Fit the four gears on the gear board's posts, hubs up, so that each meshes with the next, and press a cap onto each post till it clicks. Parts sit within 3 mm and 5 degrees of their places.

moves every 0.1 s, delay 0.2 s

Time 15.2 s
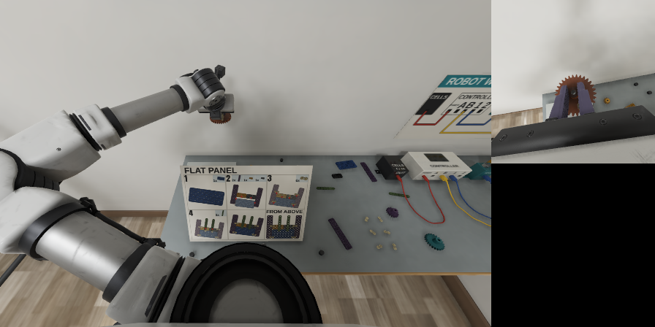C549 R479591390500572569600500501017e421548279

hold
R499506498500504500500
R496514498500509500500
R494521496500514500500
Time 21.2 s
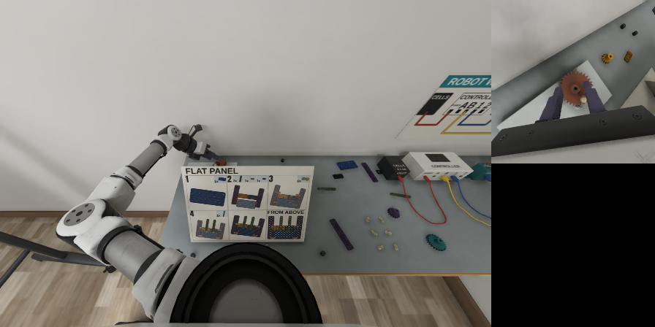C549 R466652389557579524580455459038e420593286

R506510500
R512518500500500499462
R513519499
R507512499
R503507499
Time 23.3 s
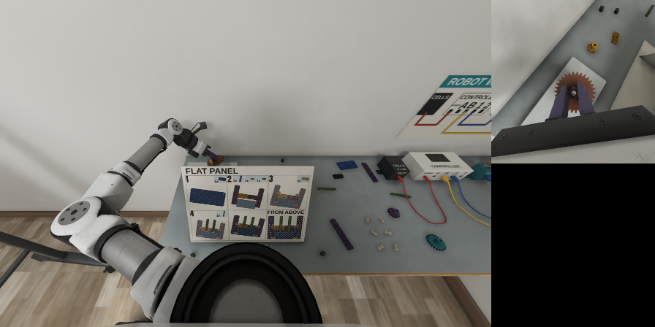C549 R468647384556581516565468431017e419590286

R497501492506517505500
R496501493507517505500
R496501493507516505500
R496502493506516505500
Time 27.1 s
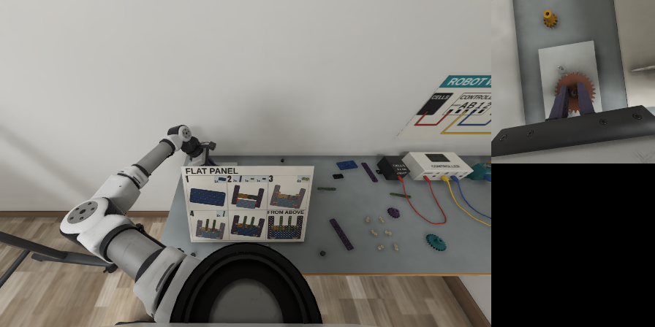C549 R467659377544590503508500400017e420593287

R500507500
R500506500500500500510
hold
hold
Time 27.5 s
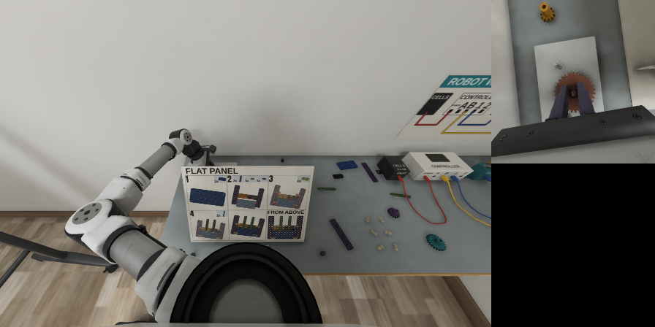C549 R467662377544590503508500400017e421595287

hold
hold
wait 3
R500491500
R502481501500500500515
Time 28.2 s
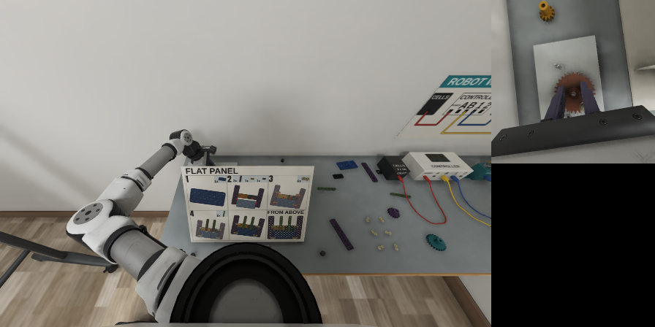C549 R467663377544590503508500400027e421596287

R507473503
R512472504
R513476505
R510483504
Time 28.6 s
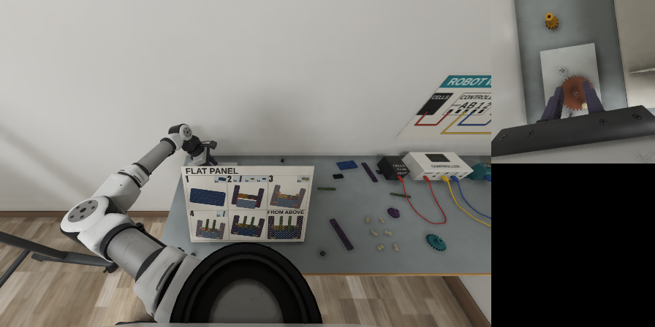C549 R469655377544590504508500400042e420593288

R506491502
hold
hold
hold
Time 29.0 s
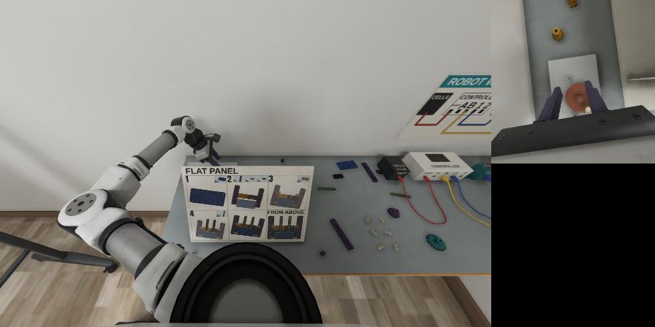C549 R472649379544590503508500400042e421589290

Re499490500
Re499473503
Re500458506
R499499501e504455509
Re507455509
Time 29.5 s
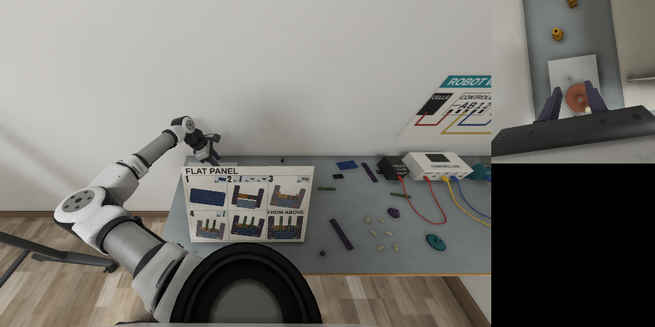C549 R472650378544590503508500400042e421584290

R500499501e509460509
R500499500501500500500e512461511
Re514463511
Re516465511
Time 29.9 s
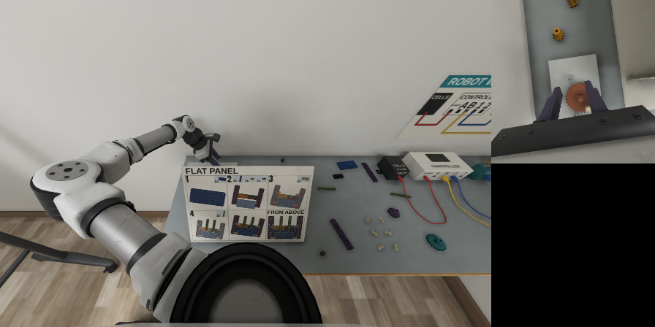C549 R472649379544590503508500400042e423567294

R500499501e518469512
Re514478509
hold
hold
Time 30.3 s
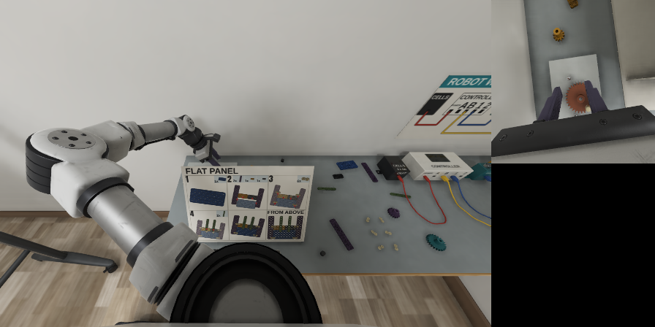C549 R472649378544590504508500400042e429553298

hold
R511502502500497500500e500502501
R523504505500494500500e501506504
R536507508500491500500e502511508
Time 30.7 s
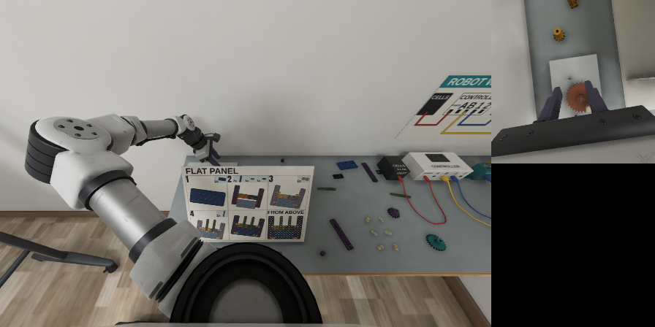C549 R472649379544590504508500400042e431550300

R543508510500489500500e503513510
R548509511500488500500e510507516
R548508511500488500500
R547509510500489500500e520497521
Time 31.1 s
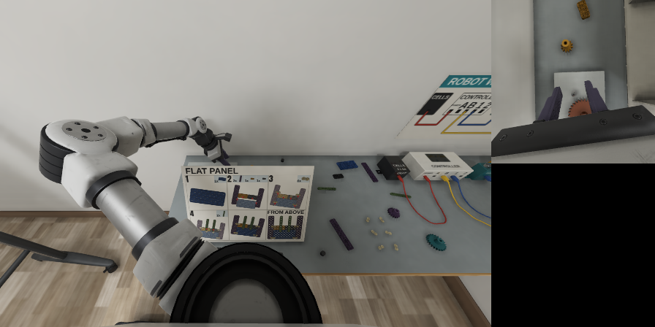C549 R485652381543590508519500402042e432554302

R543509510500489500500e521499521
R534513508500492500500
R524516507501495500500
R514519505
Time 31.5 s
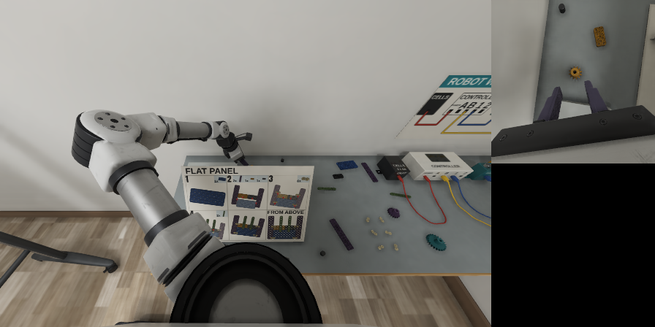C549 R505656386541590515536499407042e442554313

R508518503
R503512501
hold
hold
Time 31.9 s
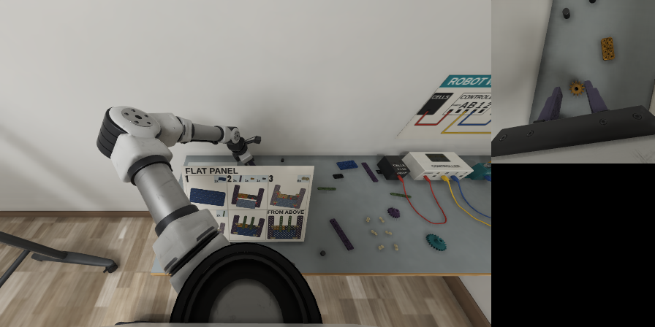C549 R511662387541590517539500408042e445556316

hold
R502506500
R504511499500500500460
R504512498500500500460
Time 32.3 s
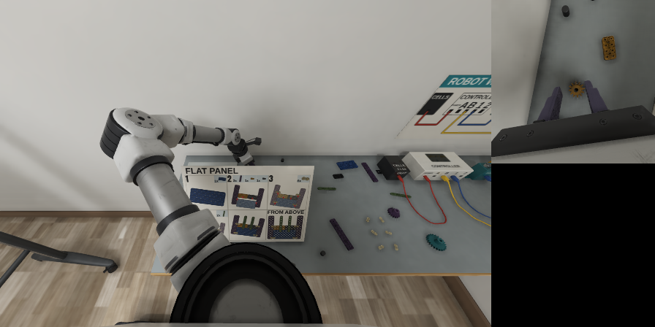C549 R511663387541590517539500408042e445557317

R501508499500499500460
R500504500
hold
R500500500500500500469
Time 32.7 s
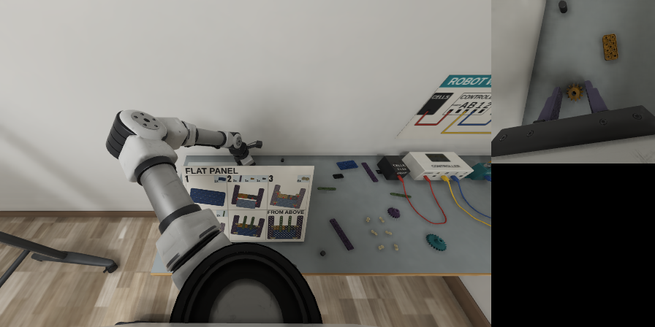C549 R512667387540590517539500408039e446559318

hold
hold
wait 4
R500487500
R499474500
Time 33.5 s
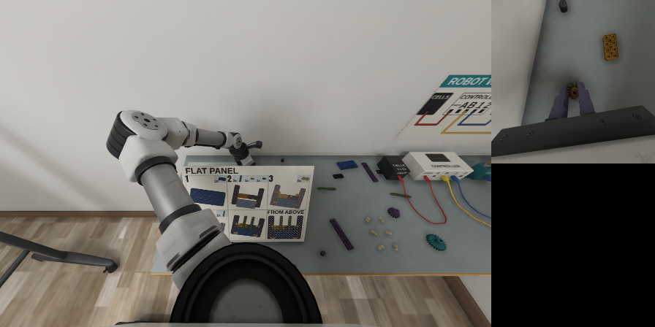C549 R512667387540590517540500408018e446559318

R495461499500501500500e488483485
R488459498e483487481
R471469497500503500500
R457485495499505500500
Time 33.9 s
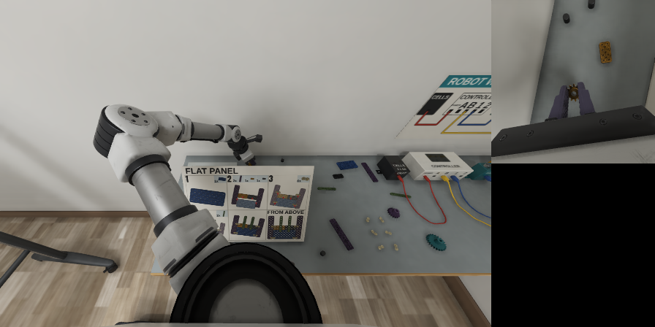C549 R511656387540590518539500408018e444555315

R448496494499506499500
R447500493500506499500
R446501493500506500500
R447500493500506500500
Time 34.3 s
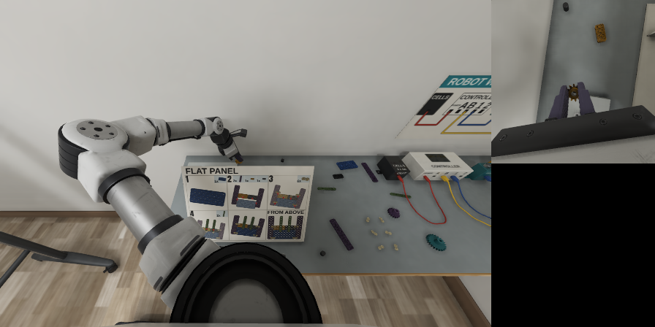C549 R494650385542590514533500406018e434555305

R447500494500506500500
R447500494500505500500
R447500494499505500500e490510486
R447500494499506501500e493507489
